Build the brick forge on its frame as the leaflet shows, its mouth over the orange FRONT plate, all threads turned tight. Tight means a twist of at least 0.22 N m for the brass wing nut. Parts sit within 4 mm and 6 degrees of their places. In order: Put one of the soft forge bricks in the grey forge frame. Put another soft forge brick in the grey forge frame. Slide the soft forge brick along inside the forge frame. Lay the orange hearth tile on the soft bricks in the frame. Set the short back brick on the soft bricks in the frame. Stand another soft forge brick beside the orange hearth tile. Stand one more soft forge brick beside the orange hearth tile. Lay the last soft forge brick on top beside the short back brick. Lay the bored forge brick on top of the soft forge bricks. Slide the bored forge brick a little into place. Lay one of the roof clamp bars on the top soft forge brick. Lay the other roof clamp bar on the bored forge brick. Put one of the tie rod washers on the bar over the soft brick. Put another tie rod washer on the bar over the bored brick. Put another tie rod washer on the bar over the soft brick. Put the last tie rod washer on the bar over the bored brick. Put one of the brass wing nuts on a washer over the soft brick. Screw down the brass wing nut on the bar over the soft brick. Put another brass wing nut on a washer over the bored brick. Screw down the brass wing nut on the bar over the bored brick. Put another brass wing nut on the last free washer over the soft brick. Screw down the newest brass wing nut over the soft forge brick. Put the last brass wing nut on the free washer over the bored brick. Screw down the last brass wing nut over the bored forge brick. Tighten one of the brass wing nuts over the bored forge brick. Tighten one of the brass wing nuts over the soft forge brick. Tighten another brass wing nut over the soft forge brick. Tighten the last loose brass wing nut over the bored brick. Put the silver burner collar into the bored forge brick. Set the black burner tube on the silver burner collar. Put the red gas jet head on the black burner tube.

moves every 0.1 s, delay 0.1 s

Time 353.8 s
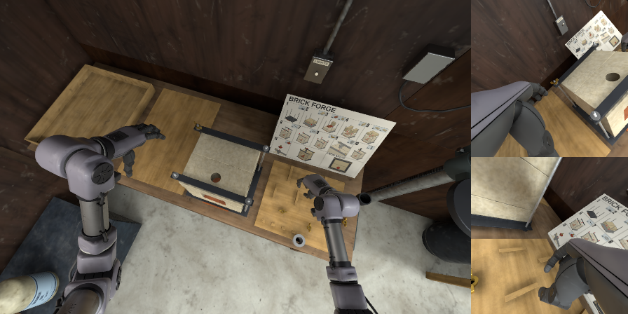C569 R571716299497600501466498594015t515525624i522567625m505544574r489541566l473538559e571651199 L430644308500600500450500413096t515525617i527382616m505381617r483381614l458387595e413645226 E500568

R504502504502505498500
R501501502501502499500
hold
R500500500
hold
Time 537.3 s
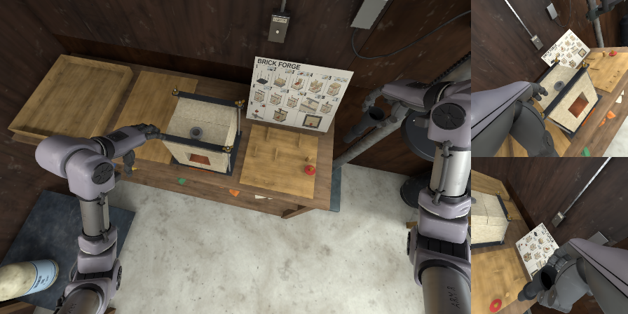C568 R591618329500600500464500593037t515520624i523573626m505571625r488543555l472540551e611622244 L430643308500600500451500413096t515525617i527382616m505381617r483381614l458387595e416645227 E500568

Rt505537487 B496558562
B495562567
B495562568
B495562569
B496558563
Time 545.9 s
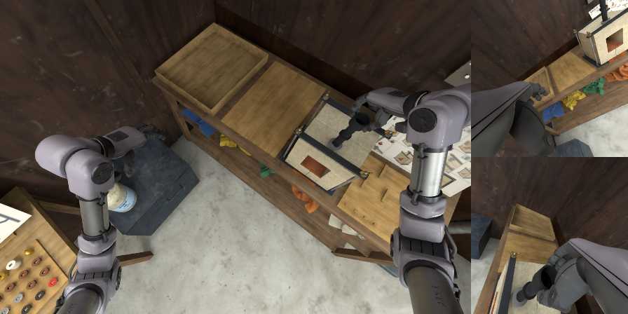C569 R588627328498600498463501593037t515520624i523573626m505571625r488543555l472540551e602628243 L430643307500600500451500413096t515525617i527382616m505381617r483381614l458387595e413645224 E500568

R501501501
R501502501
R501502500
R500499500
hold
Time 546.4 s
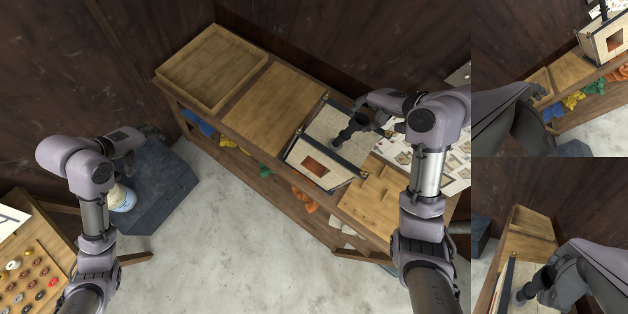C569 R588628328498600499463501593037t515520624i523573625m505571625r488543555l472540551e602628242 L430643307500600500451500413096t515525617i527382616m505381617r483381614l458387595e413645224 E500568

hold
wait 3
R500495500
R500493500
R500494501
R500497500
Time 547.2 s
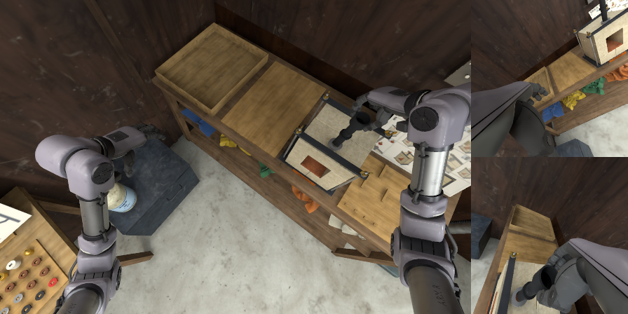C569 R588627328498600498463501593037t515520624i523573625m505571625r488543555l472540551e602627243 L430643307500600500451500413096t515525617i527382616m505381617r483381614l458387595e413645224 E500568

hold
hold
hold
hold
hold
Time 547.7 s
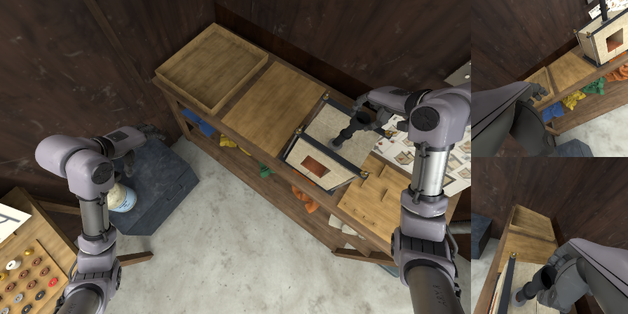C569 R588626328498600498463501593037t515520624i523573625m505571625r488543555l472540551e602627243 L430643307500600500451500413096t515525617i527382616m505381617r483381614l458387595e413645224 E500568

R500502500
R500504500
hold
hold
hold
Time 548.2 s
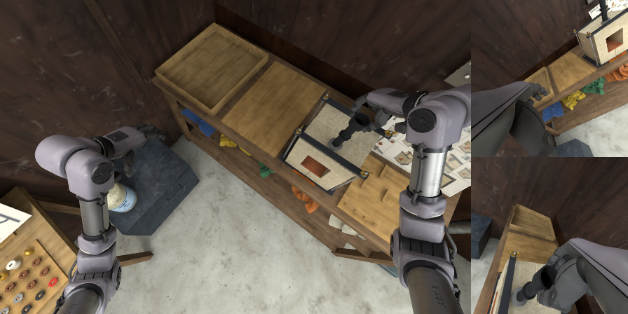C569 R588628328498600498463501593037t515520624i523573625m505571625r488543555l472540551e602628242 L430643307500600500451500413096t515525617i527382616m505381617r483381614l458387595e413645224 E500568

R500499500
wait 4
R500499500
R500500499
R500501500
R500502500
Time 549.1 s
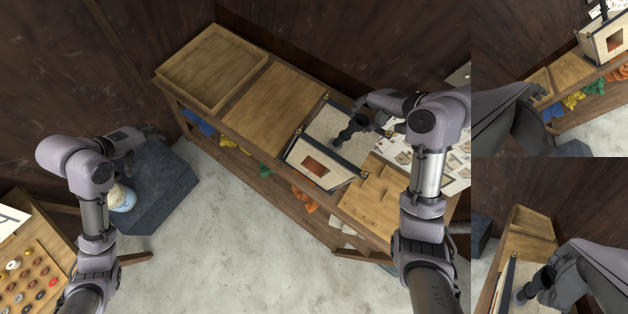C569 R588628328498600498463501593037t515520624i523573625m505571625r488543555l472540551e602628242 L430643307500600500451500413096t515525617i527382616m505381617r483381614l458387595e413645224 E500568

R500502500
R500501500
hold
hold
R500499500
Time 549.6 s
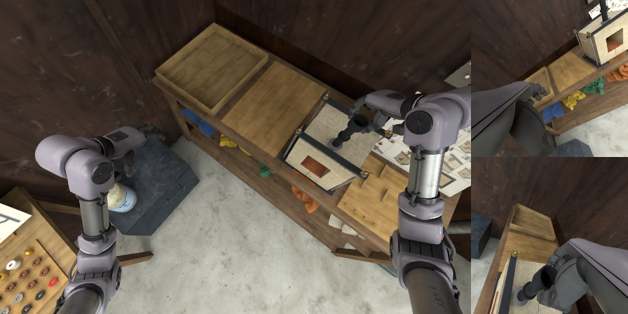C569 R588629328498600498463501593037t515520624i523573625m505571625r488543555l472540551e602629242 L430643307500600500451500413096t515525617i527382616m505381617r483381614l458387595e413645224 E500568

hold
R500503500
R500510500
R500515500
R500516500
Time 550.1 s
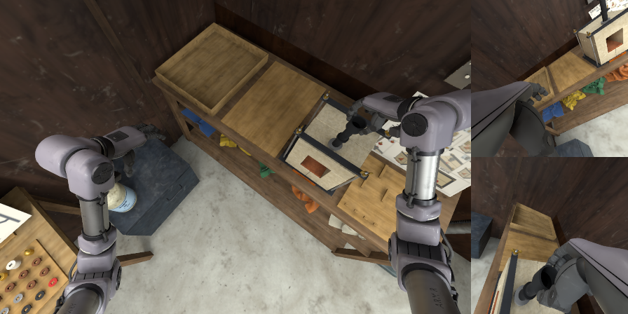C569 R588632328498600498463501593037t515520624i523573625m505571625r488543555l472540551e601629240 L430643307500600500451500413096t515525617i527382616m505381617r483381614l458387595e413645224 E500568

R500517501
R500517501
R500514500
R501510500
R501506500
